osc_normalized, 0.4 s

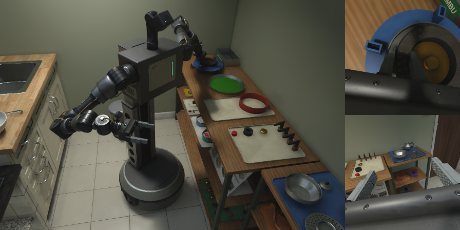R 413 -364 328, 83 56 -7, 56 -82 14, 110. L -208 848 84, -11 62 -77, 98 20 2, 28. Base. Camera 1031 -878 1061, -53 58 -62, 72 69 2

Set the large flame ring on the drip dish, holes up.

[0.000, 0.000, 0.000, 0.000, 0.000, 0.000, -1.00, -0.002, 0.002, -0.015, -0.005, 0.026, 0.012, 0.28, 0.000, 0.000, 0.000]
